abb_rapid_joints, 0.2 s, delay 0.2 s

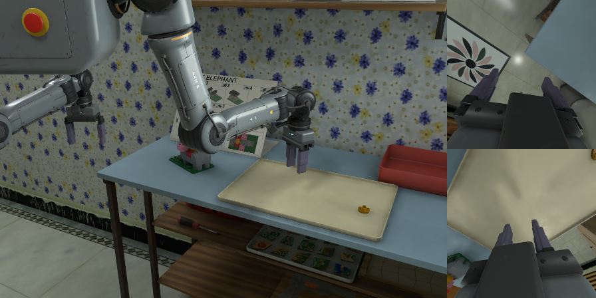R joints 6 9 38 86 30 -97 -10, 352 -567 97, 0 1 -100, -85 -53 0, 44. L joints 5 -2 -17 97 0 -103 16, 446 126 131, 0 0 -100, 0 -100 0, 94. Torso joints 561. Base. Camera -807 -444 626, 92 8 -38, 8 -100 -1
T_ROB_R: MoveAbsJ [6.2,9.2,37.8,85.6,29.6,-97.3,-9.9], vmax, fine, tool0;
T_ROB_R: g_MoveTo 43.7;
T_ROB_L: MoveAbsJ [5.4,-1.5,-16.6,97.2,0.5,-102.9,16.2], vmax, fine, tool0;
T_ROB_L: g_MoveTo 94.0;
Set_torso [560.9];
Set_base [0.0,0.0,0.0];

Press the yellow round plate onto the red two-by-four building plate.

T_ROB_R: MoveAbsJ [10.0,13.9,50.8,75.1,25.2,-92.5,-16.3], vmax, fine, tool0;
T_ROB_L: MoveAbsJ [5.5,-1.5,-16.7,97.2,0.5,-102.9,16.3], vmax, fine, tool0;
Set_base [0.0,-0.1,0.0];
